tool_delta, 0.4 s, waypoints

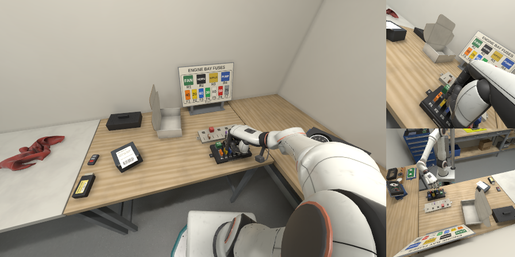R 184 542 416, -23 96 16, -54 -26 80, 0, tips 30 63 114, 24 69 177, 9 62 106, -15 57 94, -31 55 85. Base. Camera 641, 0 69 72, 100 0 0

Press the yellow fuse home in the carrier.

R495498502500500500500t500500500i500499500m500500500r500500500l500500500 B500500500
